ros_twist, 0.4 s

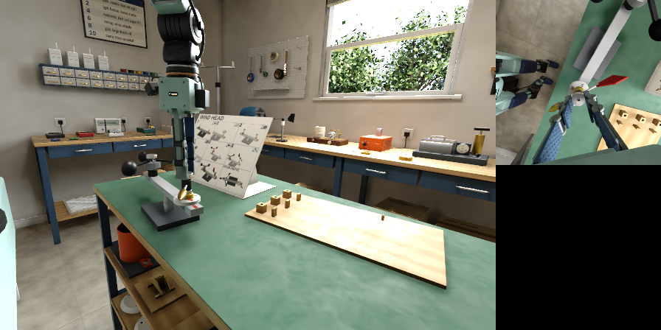R 376 202 165, -1 0 -100, 78 63 0, 28. Base. Camera 122 -257 294, 68 70 -23, 72 -69 2

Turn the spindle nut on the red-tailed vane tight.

twist: {linear: {x: 0.001, y: -0.002, z: 0.000}, angular: {x: -0.01, y: -0.01, z: -2.03}}
gripper: {position: 0.018}
cmd_vel: {linear: {x: 0.000, y: 0.000}, angular: {z: 0.000}}
